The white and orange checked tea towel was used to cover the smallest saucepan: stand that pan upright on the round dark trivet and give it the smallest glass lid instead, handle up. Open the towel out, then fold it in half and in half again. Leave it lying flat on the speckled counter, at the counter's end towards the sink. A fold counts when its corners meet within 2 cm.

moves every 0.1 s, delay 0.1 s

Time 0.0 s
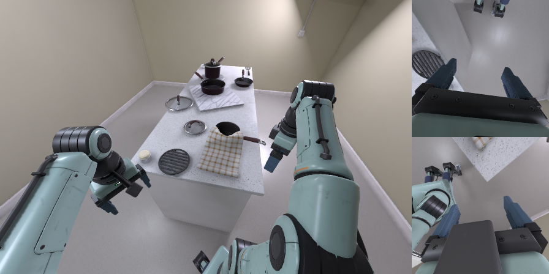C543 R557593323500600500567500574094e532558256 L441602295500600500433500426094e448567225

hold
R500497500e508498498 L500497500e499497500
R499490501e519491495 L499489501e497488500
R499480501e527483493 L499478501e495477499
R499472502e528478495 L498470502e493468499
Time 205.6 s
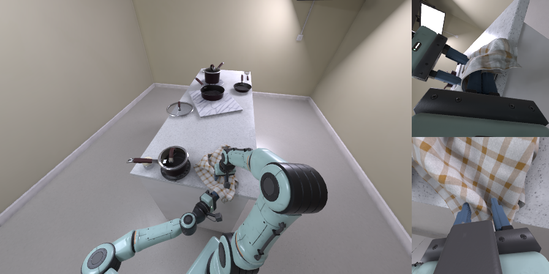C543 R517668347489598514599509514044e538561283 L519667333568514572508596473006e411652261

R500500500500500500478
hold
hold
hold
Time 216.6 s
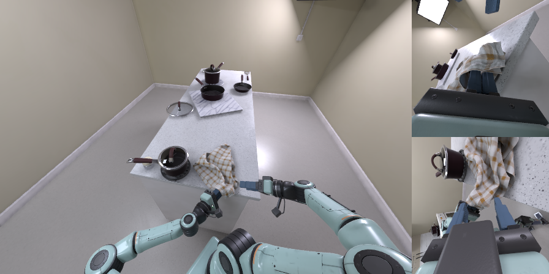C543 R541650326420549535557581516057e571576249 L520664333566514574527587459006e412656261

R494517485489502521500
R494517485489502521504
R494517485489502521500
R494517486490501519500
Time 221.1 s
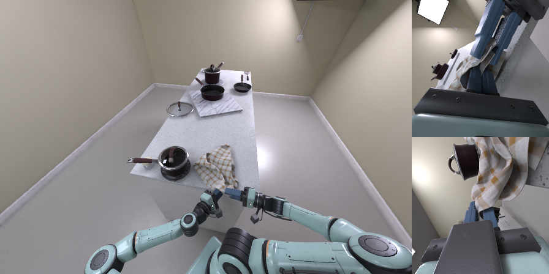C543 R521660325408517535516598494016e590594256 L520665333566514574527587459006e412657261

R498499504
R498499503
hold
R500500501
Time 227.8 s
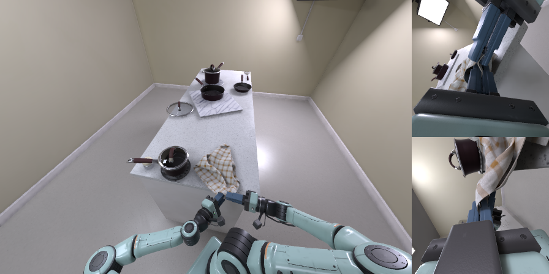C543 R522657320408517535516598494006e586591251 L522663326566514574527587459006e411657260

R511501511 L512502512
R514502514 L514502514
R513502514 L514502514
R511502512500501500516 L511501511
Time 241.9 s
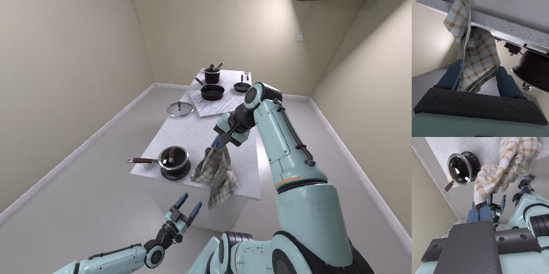C543 R506589336458589519581546463006e533560253 L484657316556507582418514555070e397612236

hold
hold
hold
hold
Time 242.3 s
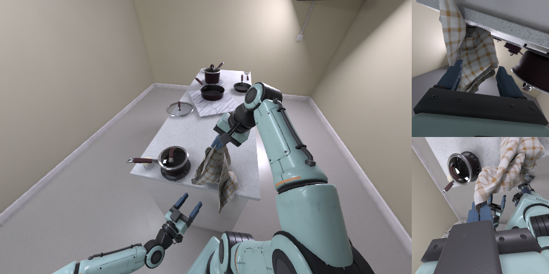C543 R506589336458589519581546463006e533560253 L484657316556507582418514555070e397612236

hold
hold
hold
hold
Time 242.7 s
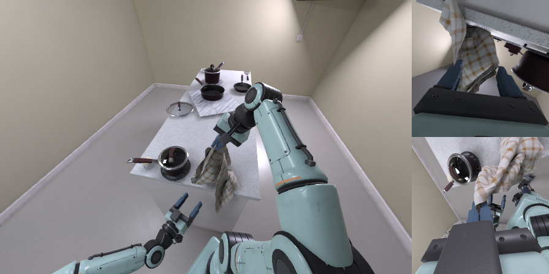C543 R506589336458589519581546463006e533560253 L484657316556507582418514555070e397612236

hold
hold
hold
hold
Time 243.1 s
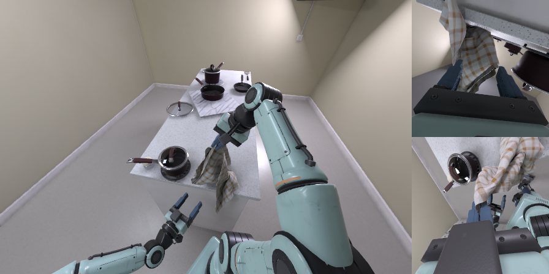C543 R506589336458589519581546463006e533560253 L484657316556507582418514555070e397612236

hold
L499498504501500503497
L497494508503501506489
L494488516505502511500
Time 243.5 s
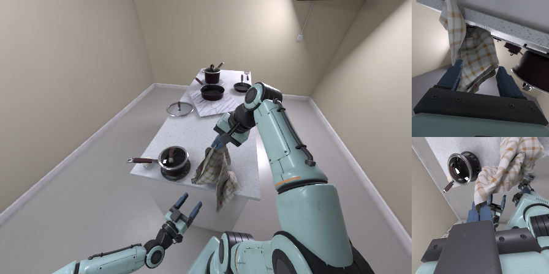C543 R506589336458589519581546463006e533560253 L484657317556507582418512555059e397611236

L491483522507503515492
L490480527509503519500
L489479528509503521492
L489479528510504521500
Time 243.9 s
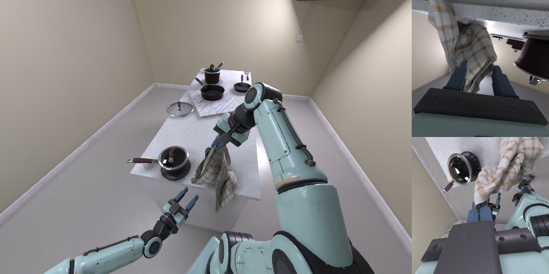C543 R506589336458589519581546463006e533560253 L481652323557510581418496558051e399605236

L489479527509504520497
L491483522507503516500
L494488516505502512500
L497494508
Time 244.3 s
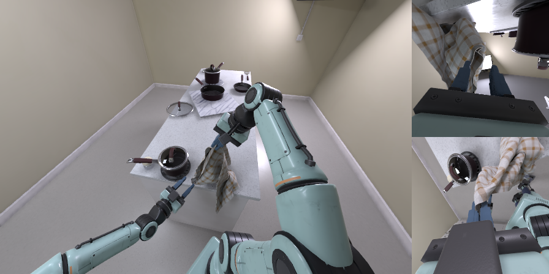C543 R506589336458589519581546463006e533560253 L478645333558515580426470560040e404597235

L498497504501500503500
hold
hold
hold
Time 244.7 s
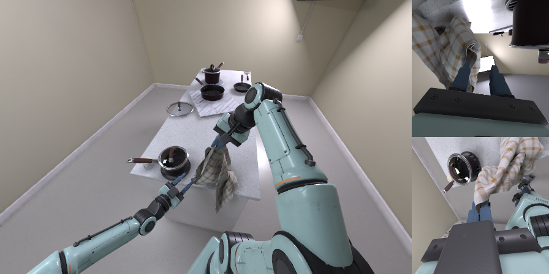C543 R506589336458589519581546463006e533560253 L477644334558516580427466559040e404597235

hold
L503502503
L505504507
L508506511
L508506513
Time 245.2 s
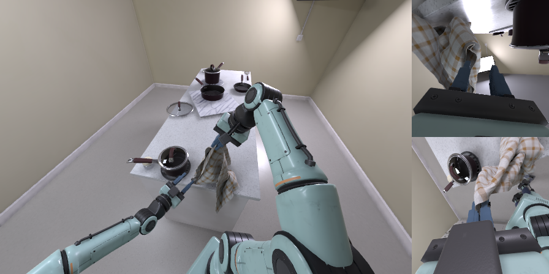C543 R506589336458589519581546463006e533560253 L478644336558516580427466559040e405597238

L509505513
L508503513
L508503513
L508502513
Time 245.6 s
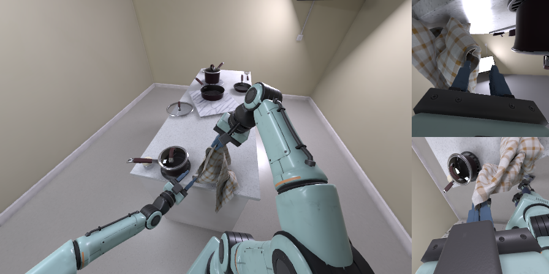C543 R506589336458589519581546463006e533560253 L481646339558516580427466559040e407599241

L507502512
L506501510
L503501507
hold
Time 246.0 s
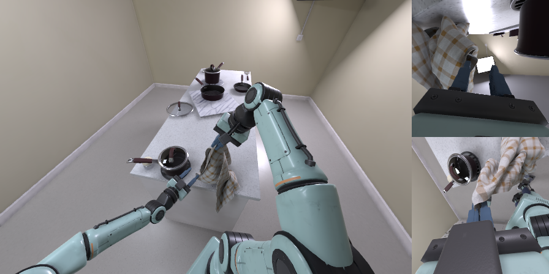C543 R506589336458589519581546463006e533560253 L483647344558516580427466559040e409600246

hold
hold
hold
L497498495
L493496489
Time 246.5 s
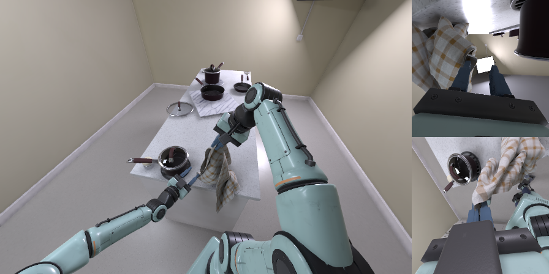C543 R506589336458589519581546463006e533560253 L483647344558516580427466559040e409600246

L488494481
L486491477500500500497
L489485476
L495477479500499500500
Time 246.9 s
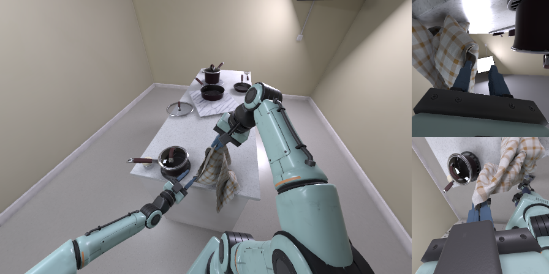C543 R506589336458589519581546463006e533560253 L479644337557516580427466559037e406597239

L503469483500498499500
L509464487499497499494
L513462489
L513462491499498499500
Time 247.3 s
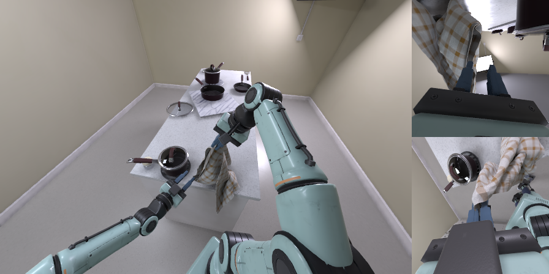C543 R506589336458589519581546463006e533560253 L481632332555516582425467557031e411586231

L511468492499498499500
L509476494
L505487496
hold
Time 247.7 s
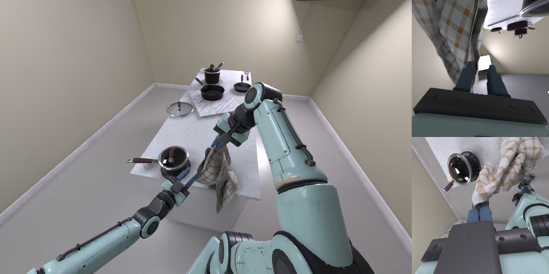C543 R506589336458589519581546463006e533560253 L484623330554517582424468556031e416579226

L500498500
hold
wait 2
L502501503501497500500
L504502507502494500500
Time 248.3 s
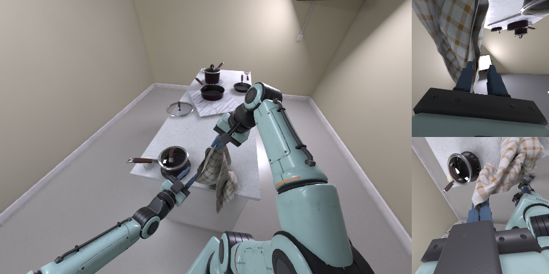C543 R506589336458589519581546463006e533560253 L484623330554517582424468556031e416579226

L507503512504489500500
L508504516505487500500
L509504518505488500500
L508504519
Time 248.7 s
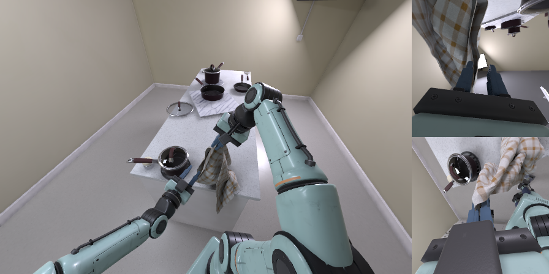C543 R506589336458589519581546463006e533560253 L486624333546513588419466547031e423576230

L508503520
L508503520
L508503518
L507502515
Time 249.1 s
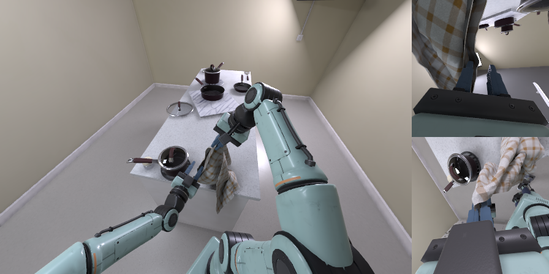C543 R506589336458589519581546463006e533560253 L489625341540511591416465541031e428577239

L505501510
hold
hold
hold
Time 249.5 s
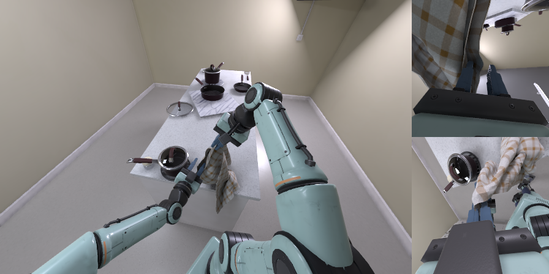C543 R506589336458589519581546463006e533560253 L491625344540511591416465541031e428578241

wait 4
L498505501499501500500
L497511503497502501500
L494521506495504502500
L493527507493505503500
L492531508493506504500
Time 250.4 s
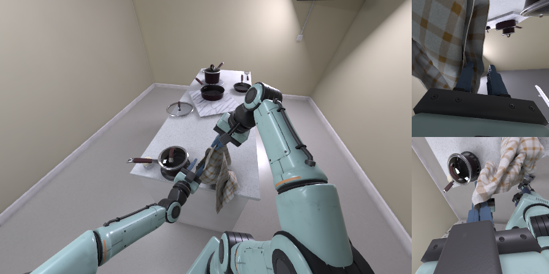C543 R506589336458589519581546463006e533560253 L490630345543515589418465545031e426581243

L492531508493506504500
L494527507493506503500
L495521505495505502500
L497512503497503501500
